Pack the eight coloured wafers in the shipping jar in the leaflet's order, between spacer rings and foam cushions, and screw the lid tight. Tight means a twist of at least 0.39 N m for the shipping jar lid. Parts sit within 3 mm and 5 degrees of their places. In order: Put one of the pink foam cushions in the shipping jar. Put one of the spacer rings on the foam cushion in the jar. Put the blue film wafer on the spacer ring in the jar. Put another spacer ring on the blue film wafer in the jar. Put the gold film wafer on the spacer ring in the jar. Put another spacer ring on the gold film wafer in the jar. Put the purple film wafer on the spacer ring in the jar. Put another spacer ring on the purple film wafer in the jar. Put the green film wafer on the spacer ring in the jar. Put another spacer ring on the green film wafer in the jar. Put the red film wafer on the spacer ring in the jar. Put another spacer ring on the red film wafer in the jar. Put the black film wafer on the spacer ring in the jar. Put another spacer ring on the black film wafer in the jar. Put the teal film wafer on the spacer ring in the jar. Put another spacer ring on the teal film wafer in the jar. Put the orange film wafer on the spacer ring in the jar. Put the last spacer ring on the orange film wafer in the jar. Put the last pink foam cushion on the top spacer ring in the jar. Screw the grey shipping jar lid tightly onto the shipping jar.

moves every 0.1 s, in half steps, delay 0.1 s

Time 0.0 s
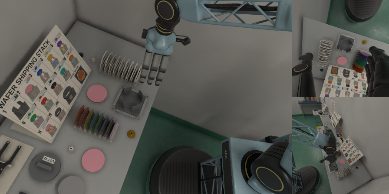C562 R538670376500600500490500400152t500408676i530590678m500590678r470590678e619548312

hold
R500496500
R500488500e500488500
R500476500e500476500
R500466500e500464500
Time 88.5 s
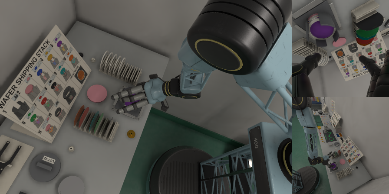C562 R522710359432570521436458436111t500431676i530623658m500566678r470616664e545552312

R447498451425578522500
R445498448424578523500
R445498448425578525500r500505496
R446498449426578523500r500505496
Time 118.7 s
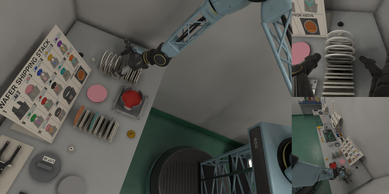C562 R508734412434571524534500594112t500431676i530625657m500567678r470624657e596576384

hold
hold
hold
R499502498t500503500m500497500
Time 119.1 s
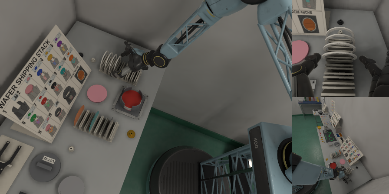C562 R508735412434571524534500594112t500431676i530625657m500567678r470624657e594578384

Rt500506500m500494500
R502502499t500510500
Rt500509500m500494500
Rt500501500m500494500
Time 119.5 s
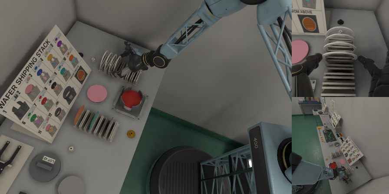C562 R508736412434571524534500594101t500437676i530625657m500561678r470624657e594578384

Rt500495500m500499500
Rt500497500i500497503m500497500r500499501
Rt500501500i500494505m500495500r500497503
Rt500503500i500493506r500496503
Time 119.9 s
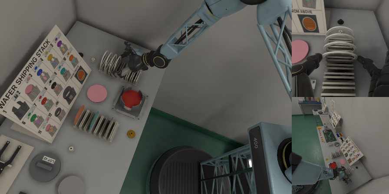C562 R508736412434571524534500594099t500435676i530624658m500558678r470624658e594578384

Ri500502498m500499500r500501499
R500490500t500504500i500504497m500496500r500502498
R500478500i500500499r500499501
R500458500i500496504m500495500r500495504
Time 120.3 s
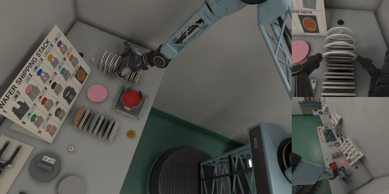C562 R508735412434571524534500594096t500437676i530623658m500556678r470623658e594578384

R499440498i500495504r500494505
R499428498i500495504
R501424497503496498500r500496503
R504432492513484494500
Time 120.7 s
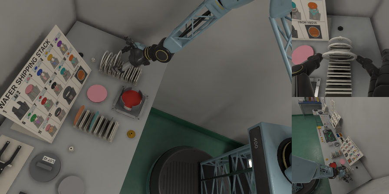C562 R508722412434571525535499594095t500437676i530617663m500556678r470617663e597568381

R506444484525468488500i500498501
R509464474543450481500
R511480466555434474500e432454432
R516494455561426473500e419464424
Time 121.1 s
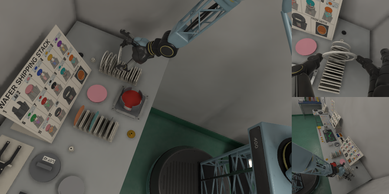C562 R510712408435573523507475597095t500437676i530614665m500556678r470615665e595555373

R518498449563424472500
R522500444561424473500
R522498439559424472500
R525500437557424473500
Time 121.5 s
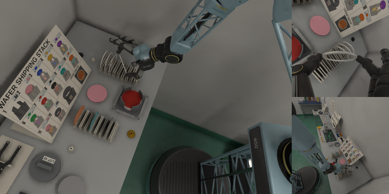C562 R514712397437575521451441564095t500437676i530614665m500556678r470615665e578549357

R525500437558424475500
R525502437558424475500
R525500437558422475500
R527500436558420475500
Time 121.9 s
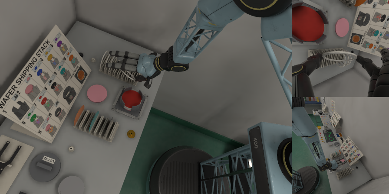C562 R519711384440578518421439500095t500437676i530614665m500556678r470615665e564547339

R527502436558418475500
R524504440559416477500
R520514448559414477500e430538398
R518526456555418477500e428554401
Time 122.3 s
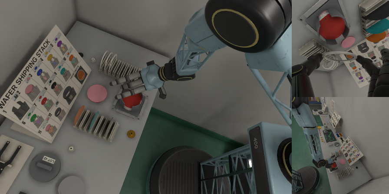C562 R525712371443581516434467432095t500437676i530614665m500556678r470615665e551548320

R514544467545432481500
R510558476534448486500
R507556488520470494500
R501542494508488497500
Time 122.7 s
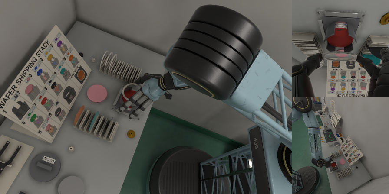C562 R528721365446583515471498404095t500437676i530614665m500556678r470615665e537562304

R502522499503498501500
hold
hold
hold
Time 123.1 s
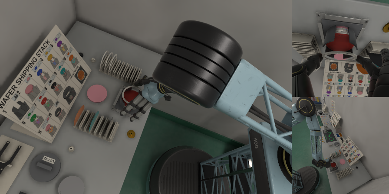C562 R528725364446583515474500404095t500437676i530614665m500556678r470615665e533569303

R500502500
R500506500
R500512500
R500518500
R500526500502500503500
